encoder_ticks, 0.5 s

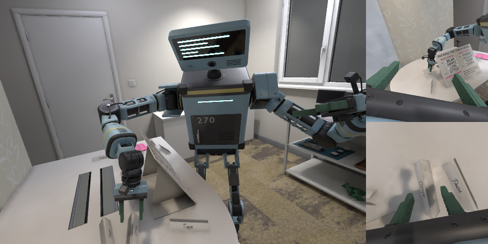R joints 113 52 -112 97 -109 59 31, 558 -318 74, 27 -4 -96, 36 -92 14, 55. L joints 55 48 4 104 -50 80 -67, 458 275 422, 13 -99 -7, -92 -9 -39, 110. Torso joints 428. Base. Camera 1044 -10 580, -94 -17 -29, -15 99 -8
3334,2634,772,3155,806,2715,2402,55,2679,2594,2098,3237,1475,2955,1283,110,428,0,0,2048

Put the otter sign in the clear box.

3245,2581,772,3051,779,2643,2395,55,2683,2592,2093,3232,1473,2956,1282,110,428,0,0,2048
